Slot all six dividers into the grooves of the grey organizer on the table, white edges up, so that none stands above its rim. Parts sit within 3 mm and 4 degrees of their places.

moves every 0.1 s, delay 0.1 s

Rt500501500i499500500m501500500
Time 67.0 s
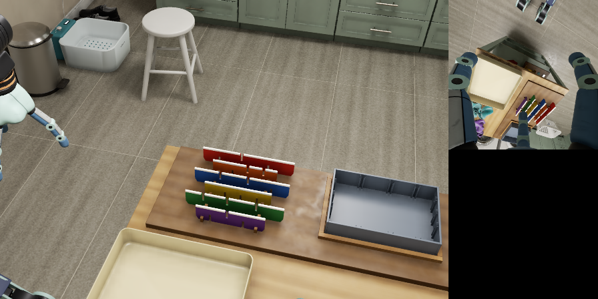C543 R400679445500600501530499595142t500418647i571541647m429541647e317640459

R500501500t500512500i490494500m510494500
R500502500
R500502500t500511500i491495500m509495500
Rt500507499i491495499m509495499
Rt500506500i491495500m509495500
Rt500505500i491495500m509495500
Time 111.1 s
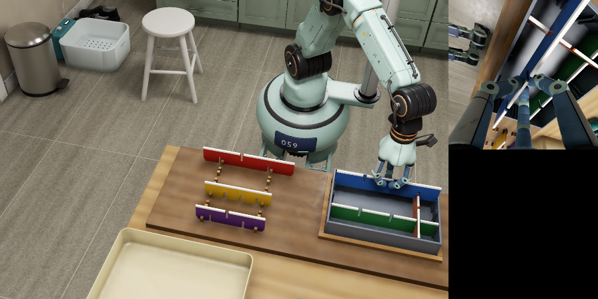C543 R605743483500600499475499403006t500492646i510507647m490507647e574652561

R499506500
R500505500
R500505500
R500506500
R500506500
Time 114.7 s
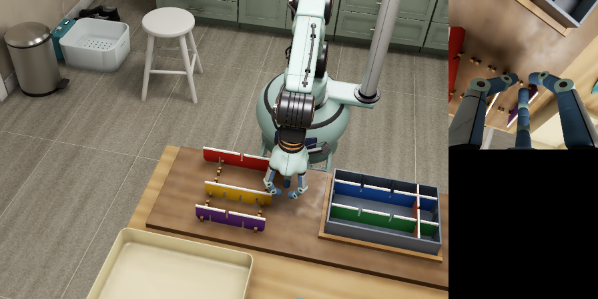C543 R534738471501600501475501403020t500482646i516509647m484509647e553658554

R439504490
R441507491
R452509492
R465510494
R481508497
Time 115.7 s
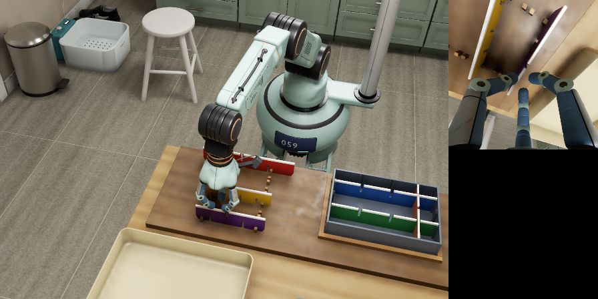C543 R497743465500600500475500403020t500482646i516509647m484509647e536673542

R500508500
R500515500499500500500i503502500
R501520500
R501517502
R501511503
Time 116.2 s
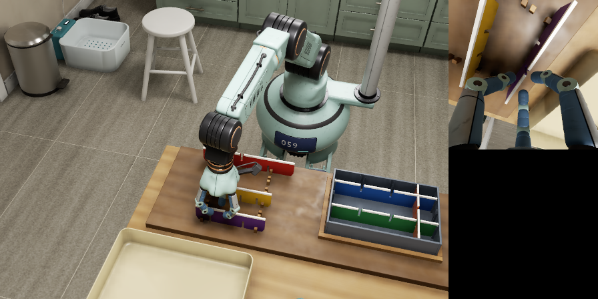C543 R498750465500600500475500403028t500478646i519511647m481511647e536673542

R500505503
hold
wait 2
Rt500510501i492496501m507496501
hold
Rt500512500i492495500m508495500
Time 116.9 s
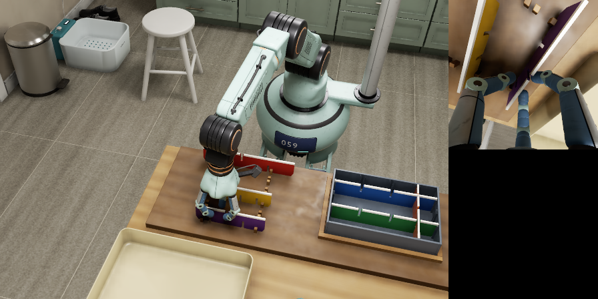C543 R498752466500600499475499403027t500479647i519511647m481511647e537673543

Rt500509498i495497499m506497499
hold
Rt500508498i497498499m503498499
Rt500510496i496496497m504496498
Rt500512495i495494496m505494497
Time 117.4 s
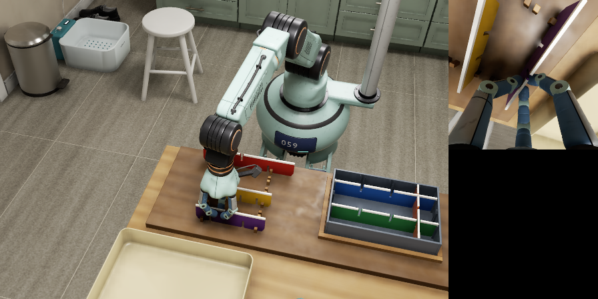C543 R498752466500600499475499403009t500491647i512508648m489508647e537673543

Rt500513493i494492495m506492496
Rt500513492i493490494m507490495
Ri493488494m507488494
hold
R500499500
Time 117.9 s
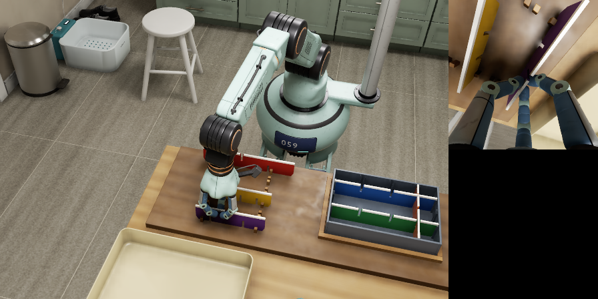C543 R498752466500600500475499403006t500493646i511508647m489508647e537673543

R500496500
R500491500500500499500
R501480500
R502469501500500499500
R510463502500501499500
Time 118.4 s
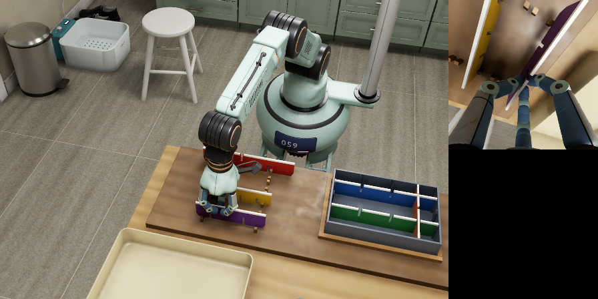C543 R498748465501600499475500403006t500492646i511507647m490507647e537672543

R521465503500502500500
R538476505500506500500
R552487508500512500500
R560495510500521500500
R563499510500529499500
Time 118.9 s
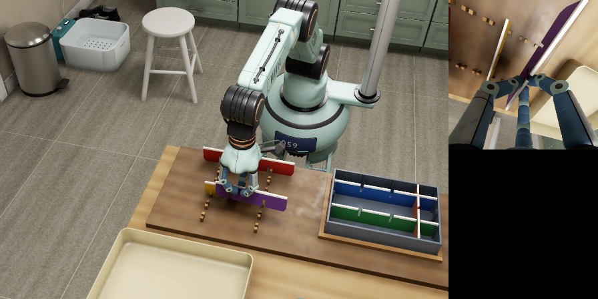C543 R513733468501600499466499406006t500492646i511507647m490507647e545663550

R564500510500535499500
R565500510500538499500
R565500509500538499500
R564500509500538499500
R565500509499538499500
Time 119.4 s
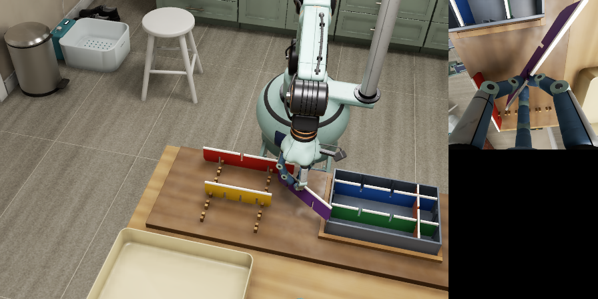C543 R548733474500600499417499444006t500492646i511507647m490507647e558653560

R563500510499538499500
R561502509500537499500
R556505508500534499500
R543508506500526499500
R527509504500517499500
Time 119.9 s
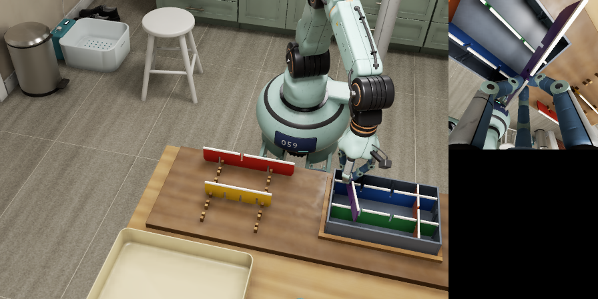C543 R582734479499600499400499509006t500492646i511507647m490507647e567650564

R513507502500509499500
R505503500
R501501500
hold
hold
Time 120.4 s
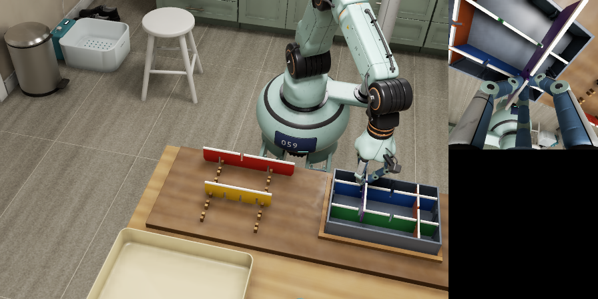C543 R589737480499600499403500525006t500492646i511507647m490507647e569651563

hold
R499500500
R498501500502500499500
R498503501503500498500
R499505500
R500506500500500500500
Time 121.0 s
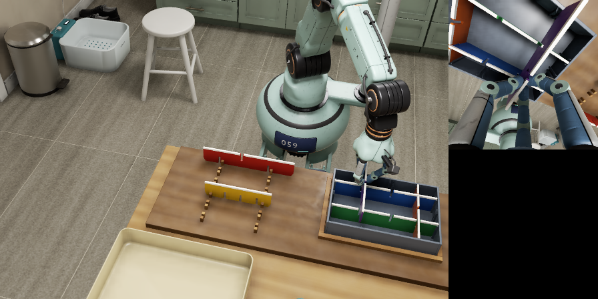C543 R589737481501600501403500525006t500492646i511507647m490507647e568651562

R500506500
R500506500
R500506500
R500506500
R500505500
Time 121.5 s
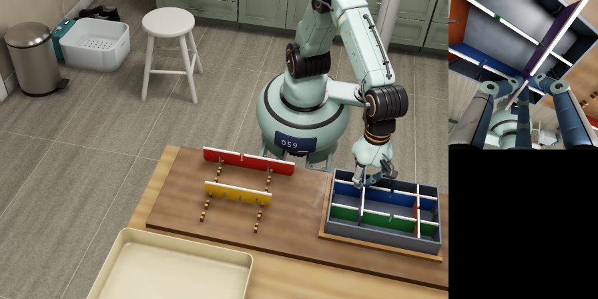C543 R589741481501600501403500525006t500492646i511507647m490507647e569652561

R500505500
R500505500
R500506500
R500506500
R500505500
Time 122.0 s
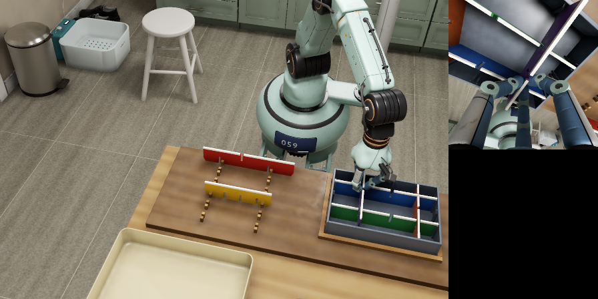C543 R589744481501600501403500525006t500492646i511507647m490507647e569652560

R500505500
R500505500
R500506500
R500506500
R500506500
